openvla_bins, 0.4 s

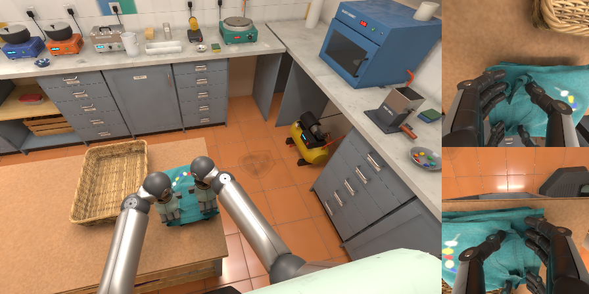R -57 212 805, -1 63 78, 25 76 -61, 32, tips 0 -25 145, 23 24 147, 0 24 147, -23 24 147. L -188 234 778, -3 54 84, -24 -82 52, 33, tips 0 26 145, 23 -25 146, 0 -24 146, -23 -24 146. Base. Camera 821, 0 -65 -76

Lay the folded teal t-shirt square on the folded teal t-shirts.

128 131 130 128 128 128 65 128 128 128 128 128 128 128 128 128 128 128 128 128 130 131 128 128 128 69 128 128 128 128 128 128 128 128 128 128 128 128 128 128 128
